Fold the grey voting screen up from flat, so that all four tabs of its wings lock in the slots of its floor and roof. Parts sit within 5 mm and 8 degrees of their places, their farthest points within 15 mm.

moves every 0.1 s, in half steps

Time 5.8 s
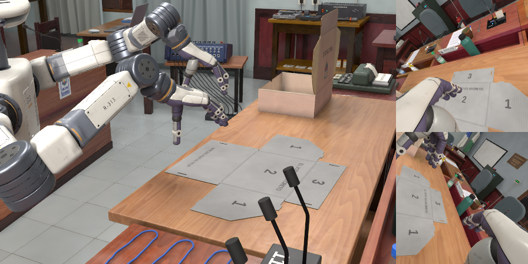C521 R497601520523597513585474545096t515488623i521606624m504606625r487607622l472604602e418592442 L501592574500600500401500486096t515512623i521394624m504394625r487393622l472396602e440572640

R497530557504496495500t500512501i500488501m500488500r500488500l500491505 L527536572496500495500t500489501i500512501m500512500r500512500l500509505
R497540577505494494500t500513501i500486501m500488500r500488500l500491504 L535548596495500494500t500487501i500514501m500512500r500512500l500509504
R499540576505494494500t500512500i500489500m500488500r500488500l501490504 L535548596494500492500t500488500i500511500m500512500r500512500l501510504
R497540570505494494500t500512500i500489500m500488500r500488500l501492503 L533546590496502491500t500488500i500511500m500512500r500512500l501508503
R496540568505494494500t500512500i500489500m500488500r500488500l500483502 L533544588497502492500t500488500i500511500m500512500r500512500l500517502e477536572
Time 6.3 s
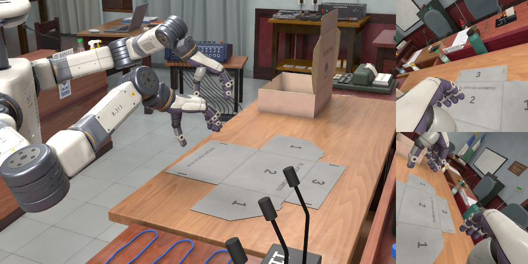C521 R496610537527595518582468548067t515506624i521587626m504588625r488588622l473591609e425596447 L509603595506600496401506486067t515494624i521413626m504412625r488412622l473409609e437583659

R497538570505494494500t500512500i500489500m500488500r500488500l500486501 L533544588495500494500t500488500i500511500m500512500r500512500l500514501e473534568
R497540572506496495500t500511500i500489500m500489500r500489500l500491499 L534546592494500492500t500489500i500511500m500511500r500511500l500509499e472534563
R497540572508496494500t500503500i500498500m500499500r500495500l500499499e533520528 L534548592494500492500t500497500i500502500m500501500r500506500
R497540572507494492500t501515497i500492498m500496499r500497500l500498500 L533546590497500492500t501485497i500508498m500504499r500504500l500502500
R498536571507494492500t500501500i500497500m500499500 L533544590497500492500t500499500i500503500m500501500l500501500
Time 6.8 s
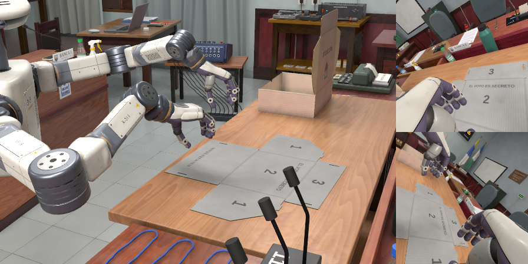C521 R496619553530592523578462549042t515519624i521575626m504577625r488575622l473577609e433601454 L517614615512599492402511486042t515482624i521425626m504424625r488426622l473424609e430592674

R498538571505494494500t501513497i500490498m500494499l500499500 L533544590496500491500t501487497i500510498m500506499r500501500
R498540571505494494500t499496501i500502500m500498500r500499500 L534548592494500492500t499504501i500498500m500502500
R498540571505494494500 L534548592494502492500e469528536
R497540570505496494500i500505501 L534546592494502492500i500495501
R495540571505496494500 L533546590496500491500
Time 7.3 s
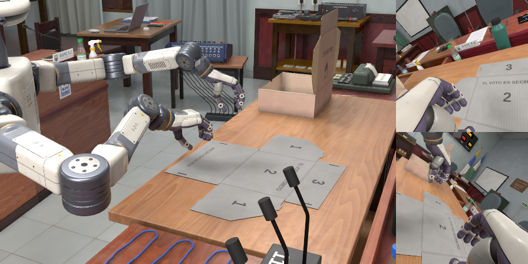C521 R495629573535589530573454551035t515522624i521572625m504572625r488573622l473575609e442609465 L526626640519597488402517487035t515478624i521428625m504428625r488427622l473425609e422600684

R495542571505494494500t500499500 L533548590497500492500
R498540571507494492500 L533546590497500492500
R498538571507494492500 L533546590494500492500
R497540570505494494500 L533546590494500492500
R498542564506496495500 L533546588496500491500
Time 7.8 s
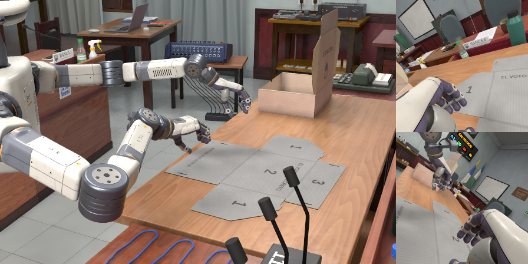C521 R494639591538585536567448552036t515521624i521573625m504572625r488573622l473575609e447621479 L535638664525595483404523486036t515479624i521427625m504428625r488427622l473425609e419607686

R498550554506496495500e507544542 L530552580497500492500
R498556544 L525560571497500492500e510526487
R500560533502498496500 L522568556e514526479
R498568521 L515578536499500496500e510530477
R498572507 L507586520
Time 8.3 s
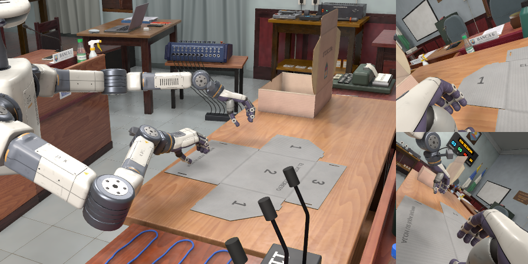C521 R494654602540583540565444552036t515521624i521573625m504572625r488573622l473575609e447632488 L541654680530594481405527486036t515479624i521427625m504428625r488427622l473425609e421614682

R500550500 L503560508
L501524502
R500500500
hold
hold
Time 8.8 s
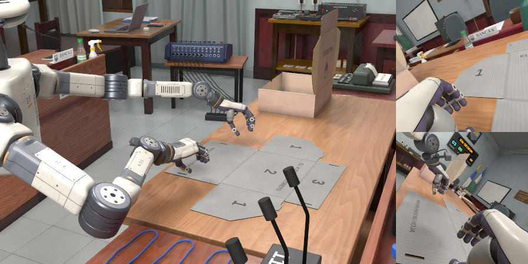C521 R494660602540583540565444552036t515521624i521573625m504572625r488573622l473575609e445636488 L541661681530593481405528486036t515479624i521427625m504428625r488427622l473425609e422618680

R504522502 L500522497
R505544504 L499544496
R502548503 L499548496
R501532502 L499532498
R502514499 L499516498
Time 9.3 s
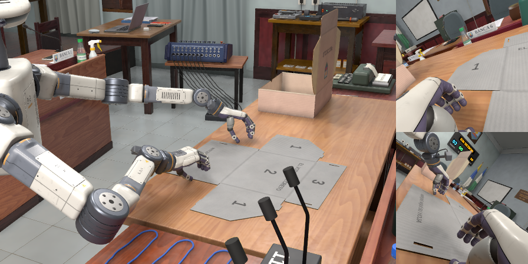C521 R494667603540583540565444552036t515521624i521573625m504572625r488573622l473575609e442641489 L541669680530593481405528486036t515479624i521427625m504428625r488427622l473425609e423621678

hold
hold
Rt500497501
Rt500496501 Lt501503500
R505504506t500495501 L499506496t501503501
R511504514 L495504486t501504501
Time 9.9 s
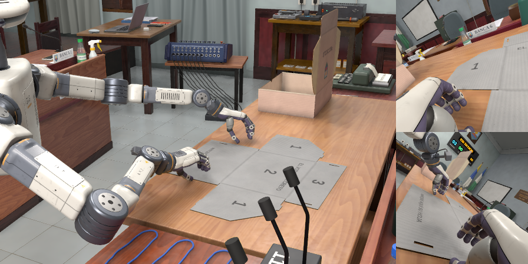C521 R495667603540583540565444552035t515523624i521573625m504572625r488573622l473575609e442641489 L541669679531593481405528486035t515477624i521427625m504428625r488427622l473425609e422622678

R514502519t500495501 L493504480
R513504518t500495501 L491504482
R511504502 L485504484t501504500
R514508475501500502500e497492480 L473504478500500497500t502506501
R519510451502502503500e492488459 L459504468501500494500
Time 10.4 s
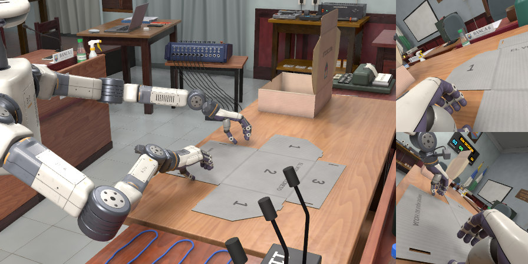C521 R497667603539583540565445552038t517520625i521573625m504572625r488573622l473575609e444639490 L536669676532593482406530486031t511473623i521427625m504428625r488427622l473425609e418622683

R524508435502504503500e487486450 L449504458500500493500t506511502
R526508428502504503500t498499500e485484446 L441504451500500493500t507512502
R531508424504504505500t497499500 L439506445500500493500t508513502
R533506423502504506500 L435508446502500493500t506512501
R534504422501504504500t496497500 L435508443504500492500t503511501
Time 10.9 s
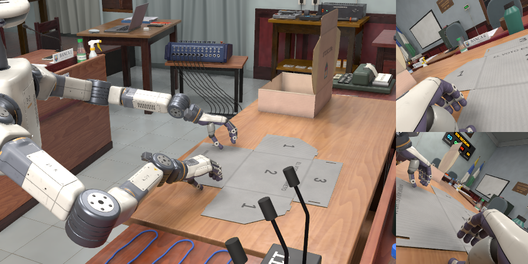C521 R504668585536584541569446549036t516522624i521573625m504572625r488573622l473575609e440635477 L522668664539591484408537487035t518478624i521427625m504428625r488427622l473425609e404626693

R537504425499504506500 L436508441505500494500t502511501
R538504427500504507500t497496500 L439508438505500494500t500510501e460526510
R539504431499504506500 L442508436505500496500t499510501
R537504440501504504500t497496500 L447508439505500496500
R535504446501504504500t497496500 L453510443502500496500t499510501
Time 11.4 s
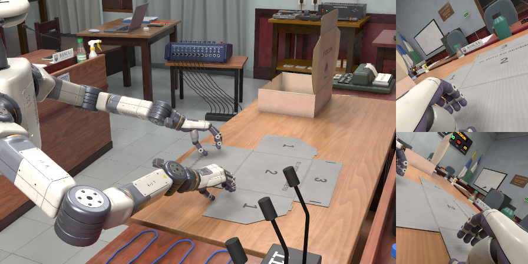C521 R512668568534585540573449546036t516521624i521573625m504572625r488573622l473575609e438627468 L508667649544589488411543488036t517479624i521427625m504428625r488427622l473425609e394632695

R533504453498504504500 L459510448500500497500t499510501
R526504465t496496500 L470510460t498510501
R516504481 L483510478500500500500
hold
R505504496500500500500t494497500
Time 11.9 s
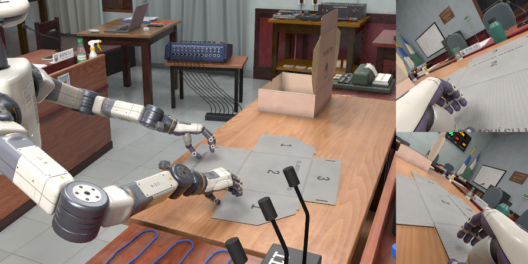C521 R516668563533586539574451545037t517521624i521573625m504572625r488573622l473575609e437624465 L503667643546588488411545488036t515479625i521427625m504428625r488427622l473425609e392636694

hold
Rt493497500
R500502497 L499508498
R493496500 L499502498
R483486508t493498500 L502494503501502502500
R474476525498506501500e505498504 L518484524502512506500
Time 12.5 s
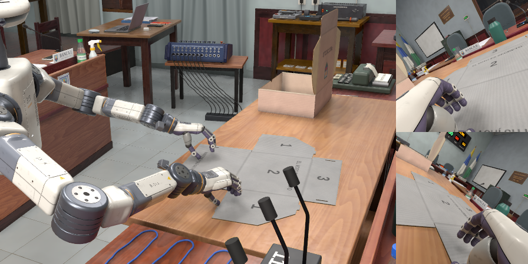C521 R514667563533586539574451545039t511518624i521573625m504572625r488573622l473575609e437624464 L504666643545588488411544489040t515483625i521427625m504428625r488427622l473425609e392635695

R467472542498512501500t502502500e510508517 L536476548503524508500t500506500
R463480555497516500500t505503500e514522532 L545480561502530509500t500498499
R463490558497518500500 L545490561502532509500t500492499
R468498551498518501500t503501500 L542498556502528506500t500492499
R469500546498516501500 L539496553502524506500
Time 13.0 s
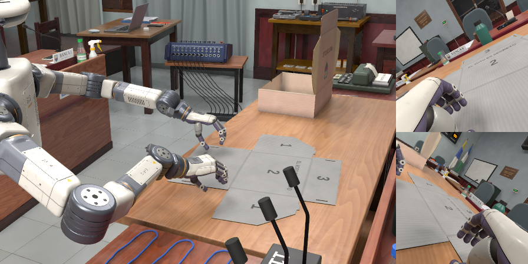C521 R506662575537587533580452536037t514521624i521573625m504572625r488573622l473575609e440629472 L513664656535592481408538512039t515482624i521427625m504428625r488427622l473425609e398619699

R471502544498514501500 L536500548502522506500t500497500e529482488
R470504547497514500500 L537500547502524506500e536510475
R470506550497516500500 L540506550503528508500
R469516548498514501500 L541514549503528508500
R471528542498512501500e507530552 L537530547502526506500
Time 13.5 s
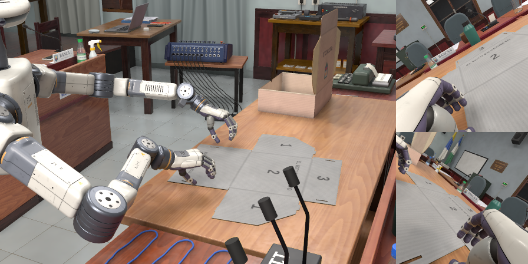C521 R499663586541587527584453527037t515521624i521573625m504572625r488573622l473575609e443637485 L522664667526594477410532530036t515479624i521427625m504428625r488427622l473425609e409620692

R482528529498510501500e504522539 L528530534501520504500
R491516514 L513518518
hold
hold
hold
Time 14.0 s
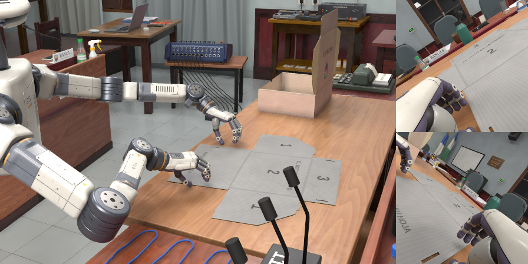C521 R495667590541588524586454522037t515521624i521573625m504572625r488573622l473575609e443640490 L526668673520594474413530540036t515479624i521427625m504428625r488427622l473425609e417621684

hold
hold
hold
R501500502 L501502502
R503502500 L501502502
hold
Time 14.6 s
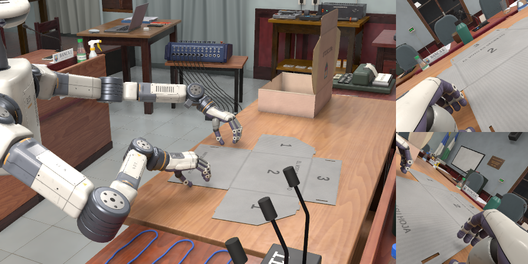C521 R496668591541588524586454522037t515521624i521573625m504572625r488573622l473575609e443640490 L526669673520595475413529540036t515479624i521427625m504428625r488427622l473425609e417622684

hold
hold
R504504505 L498506491
R508508511 L497510482
R509508518 L496510478t500501500
R509508516 L494510479
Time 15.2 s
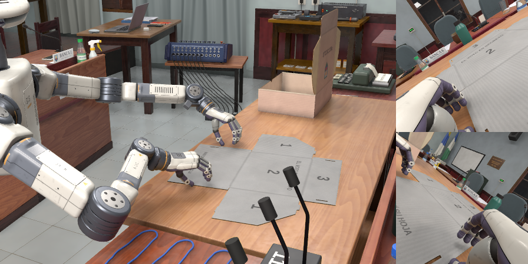C521 R497668592541588524586453522035t515522624i521573625m504572625r488573622l473575609e444640492 L525669671521595475413529540035t514477624i521427625m504428625r488427622l473425609e416622685

R510506500500498500500t500498501 L487508480500496500500
R511508482500494500500 L479508478500492500500t503503501
R514508465500492500500t502499501 L471508472498490501500t507505501
R515508456500492500500 L466508465498488501500t509506501
R517508455500492500500e491478452 L462508463498484501500t511507501
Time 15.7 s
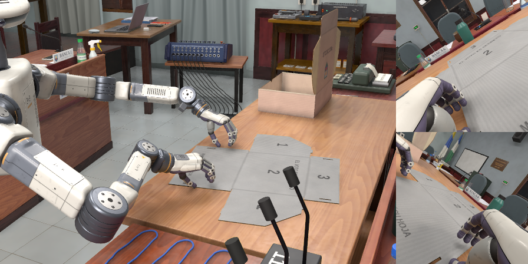C521 R499668589540588526585454526035t515522624i521573625m504572625r488573622l473575609e443639486 L521669666522595477411530535033t508476623i521427625m504428625r488427622l473425609e408622692

R518508454498490501500e490476450 L460508460498484501500t512507502e462474536
R519508451500490503500e487476450 L458508457498484501500t513506502
R519508451501490502500t501497500 L457510452498484501500t514506502
R521508452501490502500 L457510449496482501500t514506501
R521508452500488500500 L458510447496482501500t515506501
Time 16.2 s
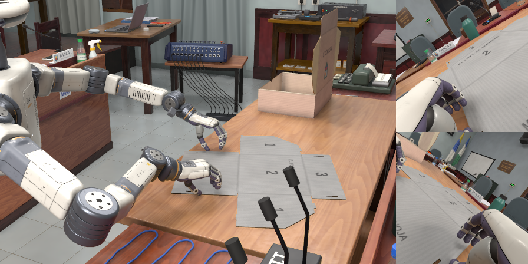C521 R503668576536588529583455534037t514521624i521573625m504572625r488573622l473575609e440632474 L511669657526595481407530521036t511478624i521427625m504428625r488427622l473425609e400615699

R521508454500488500500 L459510448496482501500
R522508459501490502500 L462510449498484501500t515506501
R521510462501490502500t503499501 L466510451498484501500
R519510466501490502500 L470510453497484500500t514506501
R517510470500492503500t504500501 L472510456496486501500
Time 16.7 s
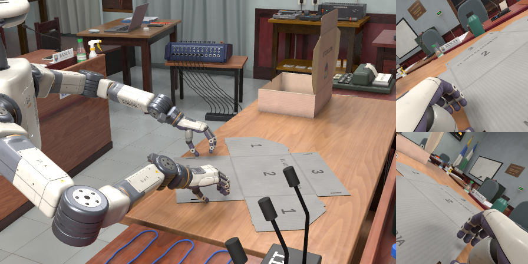C521 R508668566533589533579456541037t513521624i521573625m504572625r488573622l473575609e437626465 L502669647529595485405530507036t514479624i521427625m504428625r488427622l473425609e395620700

R515510476501494502500t505499501 L477510460497488500500t514505501
R510510487 L487510470
R505510496500498500500 Lt514505501
Rt506498500
L499510488
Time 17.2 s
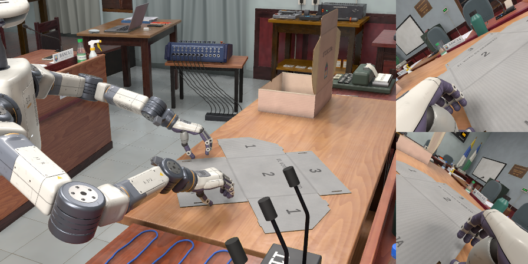C521 R510668562531589533578456544037t513521625i521573625m504572625r488573622l473575609e436623463 L499669644530594487405531502037t515479625i521427625m504428625r488427622l473425609e394623700

hold
R502506496 L498508497
R504502482t506499501 L497506512t514505500
R515492466503500498500t506499501e490480480 L504494532496500498500
R534474452504500495500e492466476 L519476553497500492500
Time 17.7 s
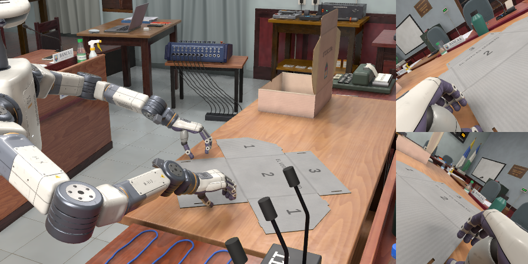C521 R512667557532589534578455544038t519520625i521573625m504572625r488573622l473575609e435621461 L499668648530594485405531502040t528483625i521427625m504428625r488427622l473425609e393622701

R551466442504498492500t499500500 L534464569499500486500t496501500e486472515
R561474437506498491500t496501499 L543472578500502483500t489497499
R565486434506498491500 L547486583498502481500t488496499
R569496431506498491500 L546496585498502481500
R569498431506498491500t498500500 L546498585498502481500
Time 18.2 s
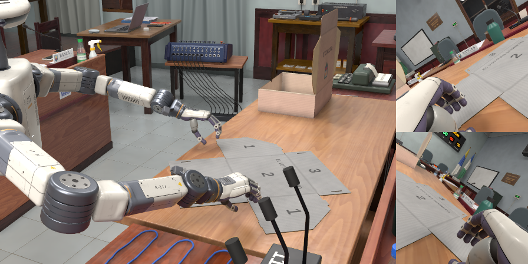C521 R528662541538584539573447543037t516521624i521573625m504572625r488573622l473575609e434614457 L510663668544588484411545504037t516480624i521427625m504428625r488427622l473425609e391617703

R567502433506498491500t499500500 L545500584498502481500
R565500434506498491500 L545502581498502481500
R562504439506500491500 L543502578498502481500
R559508441506500491500 L542504576500502483500e553452481
R559522441506498491500 L540518577499502486500
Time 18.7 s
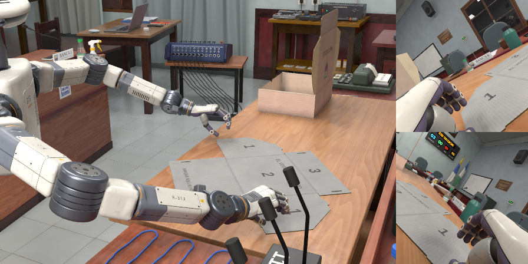C521 R544663526544579543568440541037t515521624i521573625m504572625r488573622l473575609e439610461 L522663688557580482419559505037t515480624i521427625m504428625r488427622l473425609e400606701

R552528446504498492500 L533532565499502488500
R530522470 L522522539
L508510514500500497500
hold
hold
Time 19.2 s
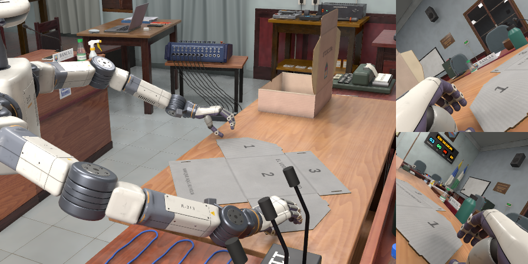C521 R550666520545577545566437541037t515521624i521573625m504572625r488573622l473575609e442612466 L525666695560577481422562505037t515480624i521427625m504428625r488427622l473425609e407608696

hold
hold
R502506509 L495506486500498500500
R500510517499498498500 L492510473
R500510523 L494510469
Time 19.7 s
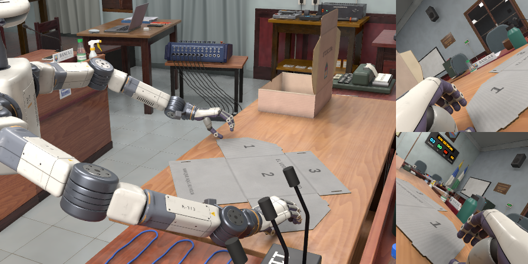C521 R550667522545577545566437541037t515521624i521573625m504572625r488573622l473575609e442613467 L525667692561577481422562505036t515479624i521427625m504428625r488427622l473425609e405609697

R499504518 L499504476
R499502516 L501502484t501501501
R500498510 L503498490t505502501
R500492510t505501501 L504490492
R499482508t507502501 L504480492t508501501
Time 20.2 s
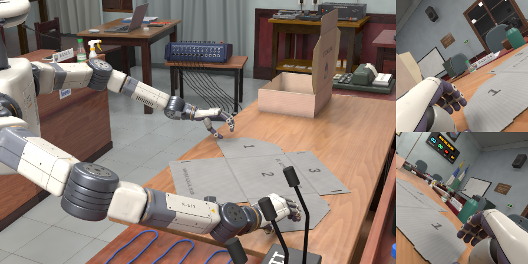C521 R550666524546577544566437542040t510518624i521573625m504572625r488573622l473575609e442613467 L525666689560578482422562505038t509481624i521427625m504428625r488427622l473425609e403610698

R499466508 L503464490499500498500t509500501
R498450511t509505500 L500452487t511498501
R497436520t510505500 L503436480
R496426528t511506500 L505426474t512496500
R493422538t512507499 L507420462t513495500
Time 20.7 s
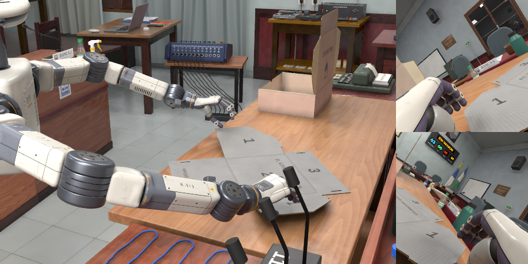C521 R549652526546577544566437542040t510518625i521573625m504572625r488573622l473575609e442605464 L525652687561578483422562505039t510482625i521427625m504428625r488427622l473425609e401604701

R492422546t513507499 L508422454t515494499
R494432552t514508499 L510430450
R495448551t515507499 L511448452t516495499
R500482530t515506500 L511482474t517497500
R504514499 L506512505t508500500
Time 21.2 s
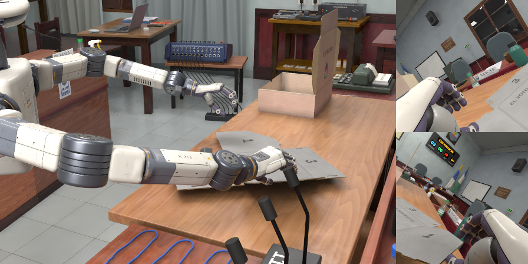C521 R548639534545577544566437542032t524526624i521573625m504572625r488573622l473575609e443595464 L526640679560578482422562505033t525476624i521427625m504428625r488427622l473425609e400599702

R503530450t498499501 L491528552499498498500t493502501
R495536424502500496500t492496501 L475534571501500494500t490503501
R485542429498500491500t491495500 L465542561504500492500
R474548455497500490500t494497500 L462546533507500490500e458544517
R467546472498500487500 L460550517509500488500
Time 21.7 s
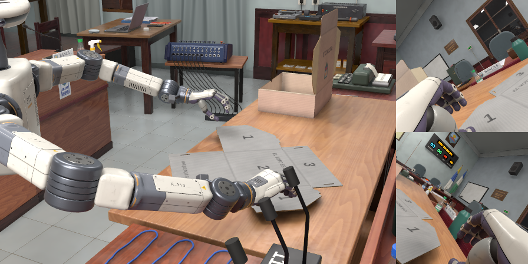C521 R545649521550575544562434543036t516522624i521573625m504572625r488573622l473575609e437603458 L519649691565574485426567507036t516479625i521427625m504428625r488427622l473425609e394602704

R465550476498502487500 L460550513510500487500
R465566486496502485500 L462566503511498484500t499500500
R466580498496500485500 L468580494511498484500
R478562501499500488500 L481564494507498490500
L495526496504500495500
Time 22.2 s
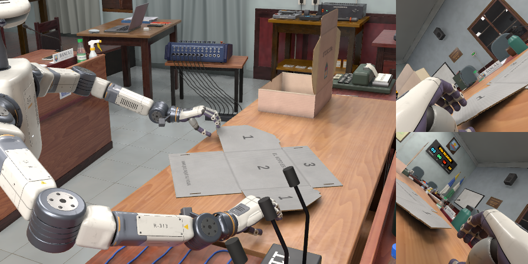C521 R538664518558570542554428543036t515521624i521573625m504572625r488573622l473575609e428622454 L512664692573568491433574512036t515479625i521427625m504428625r488427622l473425609e386618705

R500502500
L499500498
hold
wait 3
L500498497
hold
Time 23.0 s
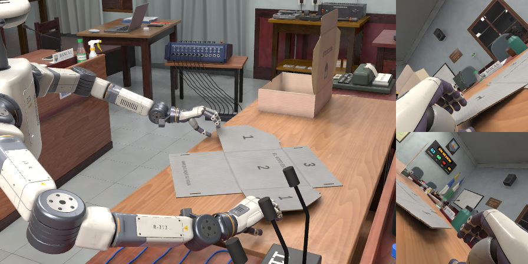C521 R538664518558569542554428543036t515521624i521573625m504572625r488573622l473575609e428623454 L512664691573568491433574512036t515479625i521427625m504428625r488427622l473425609e386618705

L500500500
hold
hold
R495504526500502500500 L505500514500502500500
R491506552500504500500 L512502529500504500500
R490508570501504502500 L515502536500504500500
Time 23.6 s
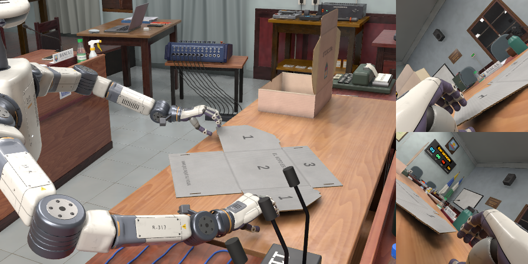C521 R537665525559570541555428542036t515521624i521573625m504572625r488573622l473575609e427626456 L513664695573568490434574513036t515479625i521427625m504428625r488427622l473425609e388617704

R492506563 L512504533500504500500
R493506540502502499500 L508502521
R496502515
hold
hold
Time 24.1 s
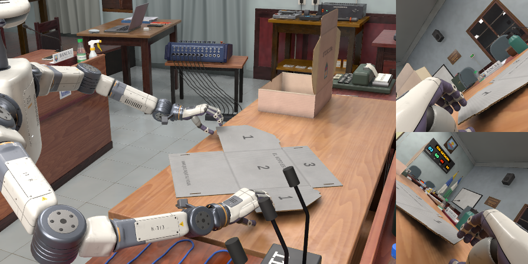C521 R536665532560569541556428541036t515521624i521573625m504572625r488573622l473575609e426634459 L515664698573568489434574514036t515479625i521427625m504428625r488427622l473425609e391615703

hold
hold
R514504529t500505500i500496500m500496500r500495500l500495500 L519506506t500494500i500504500m500504500r500505500l500505500
R526508555 L539510508
R529510558t500505500i500496500m500496500r500495500l500495500 L543512501t500495500i500504500m500504500r500505500l500505500
R524508535t500504500i500496500m500496500r500495500l500495500 L531508492t500495500i500504500m500504500r500505500l500505500
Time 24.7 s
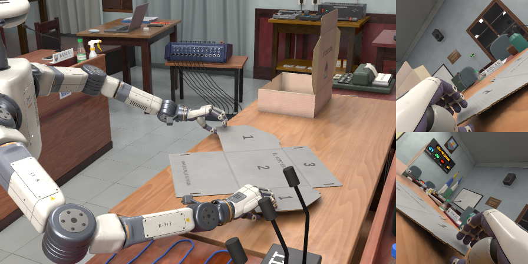C521 R539666539560569541556428541029t515526624i521569625m504569625r488569622l472571609e431637466 L519666699573568489434574514028t515474625i521431625m504431625r488431622l472429609e398616700

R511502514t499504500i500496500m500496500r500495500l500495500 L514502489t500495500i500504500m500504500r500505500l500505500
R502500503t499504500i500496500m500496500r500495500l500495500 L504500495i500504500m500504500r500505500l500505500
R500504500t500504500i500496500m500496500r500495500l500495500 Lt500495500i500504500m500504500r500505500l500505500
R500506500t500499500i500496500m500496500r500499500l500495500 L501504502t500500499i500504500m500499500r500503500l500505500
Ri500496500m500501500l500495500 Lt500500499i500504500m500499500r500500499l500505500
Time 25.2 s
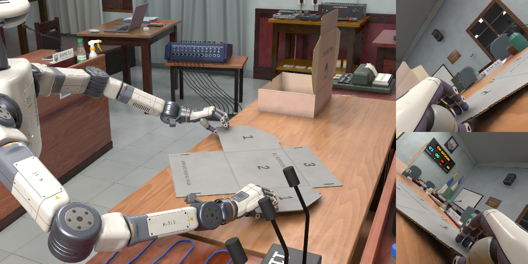C521 R541668542560569541555428541019t515529625i521563625m504564625r487562622l472562609e432638468 L522667698573567489434574514018t515470625i521437625m504436625r487437622l472438609e400617699

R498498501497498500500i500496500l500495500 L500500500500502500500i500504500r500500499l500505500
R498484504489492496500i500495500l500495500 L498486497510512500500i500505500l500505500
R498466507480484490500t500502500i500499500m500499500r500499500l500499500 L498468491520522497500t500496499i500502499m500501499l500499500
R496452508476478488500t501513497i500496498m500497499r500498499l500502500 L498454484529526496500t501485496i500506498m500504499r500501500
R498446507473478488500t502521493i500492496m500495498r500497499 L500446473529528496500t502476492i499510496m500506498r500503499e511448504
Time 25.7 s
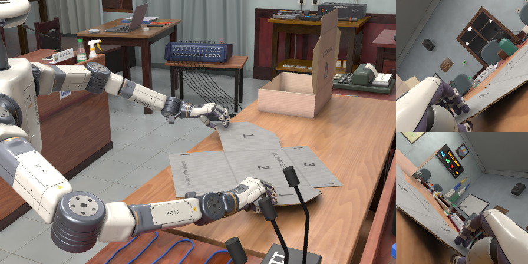C521 R541662543560570539547430554015t515531624i521559625m504563625r488562622l472558609e436627465 L522662696573568488438572531012t515466623i521442625m504436624r487437621l472441609e401612699

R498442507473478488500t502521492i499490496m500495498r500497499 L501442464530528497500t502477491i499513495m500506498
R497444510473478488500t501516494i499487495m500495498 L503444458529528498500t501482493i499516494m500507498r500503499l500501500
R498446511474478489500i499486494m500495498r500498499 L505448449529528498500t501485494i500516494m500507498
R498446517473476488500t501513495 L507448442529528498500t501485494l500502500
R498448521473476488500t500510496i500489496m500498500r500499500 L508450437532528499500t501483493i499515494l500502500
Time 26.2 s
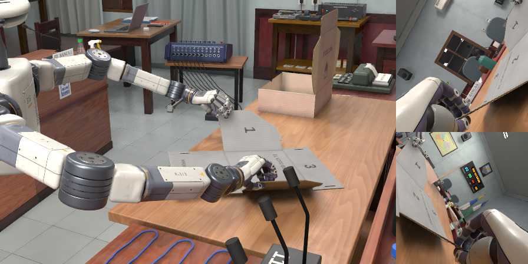C521 R540649545561571535529439574002t516541621i520556624m504558623r488559620l472559609e443604465 L523649687572568488450563559002t516459622i521444624m504441624r487441620l472441609e404599699

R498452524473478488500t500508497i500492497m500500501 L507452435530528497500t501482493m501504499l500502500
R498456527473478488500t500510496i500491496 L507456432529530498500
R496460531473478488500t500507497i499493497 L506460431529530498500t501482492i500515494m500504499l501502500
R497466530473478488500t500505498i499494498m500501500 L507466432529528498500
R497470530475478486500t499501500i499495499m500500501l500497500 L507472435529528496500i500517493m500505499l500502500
